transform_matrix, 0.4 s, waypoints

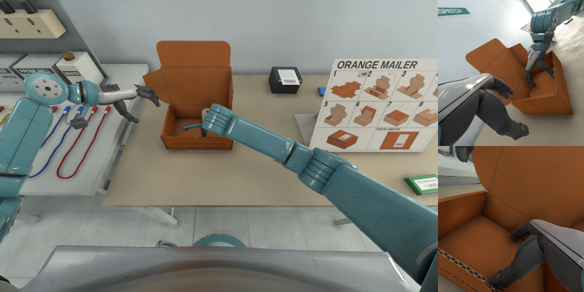R 544 68 18, 5 24 -97, 100 -1 4, 88, tips 15 -5 124, 21 98 126, 4 98 125. L 534 250 129, 21 -26 -94, -58 75 -33, 73, tips 15 -3 124, 21 -90 125, 4 -90 125. Base. Head 1 57. Camera 155 1 501, 55 1 -84, 2 -100 0
right matrix: -0.002 0.999 0.045 0.544 0.970 -0.009 0.243 0.068 0.244 0.044 -0.969 0.018; gripper: 0.088; thumb: 0.015 -0.005 0.124; index: 0.021 0.098 0.126; middle: 0.004 0.098 0.125
left matrix: -0.791 -0.576 0.205 0.534 -0.611 0.746 -0.263 0.250 -0.001 -0.334 -0.943 0.129; gripper: 0.073; thumb: 0.015 -0.003 0.124; index: 0.021 -0.090 0.125; middle: 0.004 -0.090 0.125
base: 0.000 0.000 0.000
head: 0.017 0.991

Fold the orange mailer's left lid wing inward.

right matrix: 0.001 0.999 0.032 0.543 0.971 -0.008 0.240 0.067 0.240 0.031 -0.970 0.004; thumb: 0.015 -0.004 0.124; index: 0.021 0.098 0.125; middle: 0.004 0.103 0.125
left matrix: -0.679 -0.729 0.089 0.562 -0.687 0.587 -0.429 0.276 0.260 -0.352 -0.899 0.140
